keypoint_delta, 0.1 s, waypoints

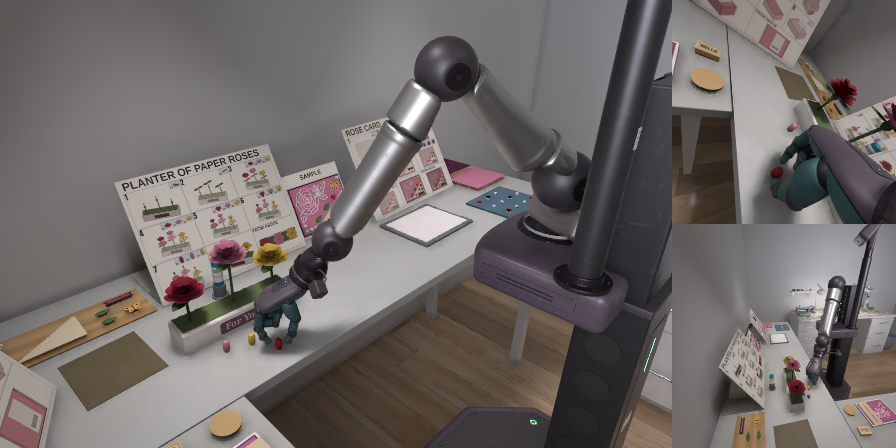R -127 619 753, 0 100 0, -100 0 -4, 13, tips 16 27 124, 16 66 125, 6 44 72, -10 40 63, -22 39 57. Base. Camera 645, -1 44 90, 100 2 0

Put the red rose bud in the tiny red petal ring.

R501500500494499500503499501t500503501i500498501m500500503r500500503l501500503 B500499500
